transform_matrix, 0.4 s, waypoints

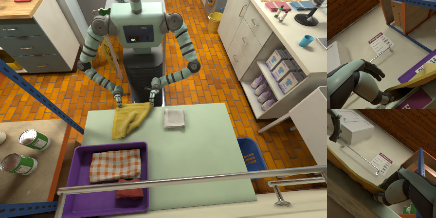R 480 -164 844, 96 21 -20, 20 0 98, 0, tips 13 33 105, 18 42 105, 6 42 105. L 493 49 881, 90 -22 -37, -37 0 -93, 40, tips 12 -13 105, 18 -66 106, 4 -66 105. Base. Camera 1023 79 1716, -50 5 -86, 8 100 1
right matrix: -0.202 0.200 0.959 0.480 0.978 -0.001 0.207 -0.164 0.043 0.980 -0.195 0.844; gripper: 0.000; thumb: 0.013 0.033 0.105; index: 0.018 0.042 0.105; middle: 0.006 0.042 0.105
left matrix: -0.203 -0.375 0.905 0.493 -0.976 0.002 -0.218 0.049 0.080 -0.927 -0.366 0.881; gripper: 0.040; thumb: 0.012 -0.013 0.105; index: 0.018 -0.066 0.106; middle: 0.004 -0.066 0.105
base: 0.000 0.000 0.000

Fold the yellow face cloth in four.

right thumb: 0.016 0.062 0.089; index: 0.016 0.022 0.095; middle: 0.005 0.032 0.099
left matrix: -0.212 -0.373 0.903 0.492 -0.974 0.005 -0.226 0.048 0.080 -0.928 -0.365 0.879; gripper: 0.034; thumb: 0.013 -0.017 0.104; index: 0.018 -0.063 0.105; middle: 0.004 -0.065 0.105
base: -0.001 0.000 0.000
